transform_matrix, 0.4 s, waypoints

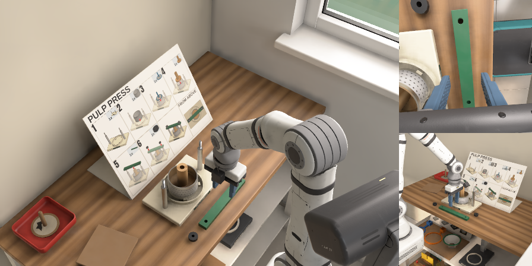R 380 -127 878, -1 0 -100, -100 -2 1, 47. Base. Camera -70 598 2061, 40 -54 -74, -80 -60 1
matrix: 0.020 -1.000 -0.007 0.380 -1.000 -0.020 0.000 -0.127 0.000 0.007 -1.000 0.878; gripper: 0.047
base: 0.000 0.000 0.000

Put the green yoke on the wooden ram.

matrix: 0.020 -1.000 -0.008 0.381 -1.000 -0.020 0.000 -0.127 0.000 0.008 -1.000 0.815
